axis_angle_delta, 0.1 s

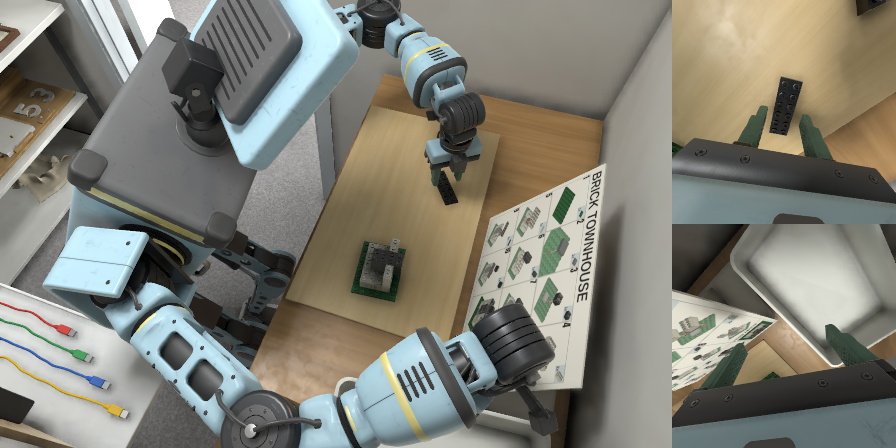R 620 -268 213, -1 -1 -100, -52 -85 1, 110. L 541 249 50, 0 0 -100, 89 45 0, 46. Base. Camera 490 -487 986, -16 51 -85, 97 23 -4

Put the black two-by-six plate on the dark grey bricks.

right position: 0.0 0.0 0.0
left position: 0.1 -0.1 -2.5; rotation: 0.28 0.93 -0.25 0.1
base: 0.0 0.0 0.0
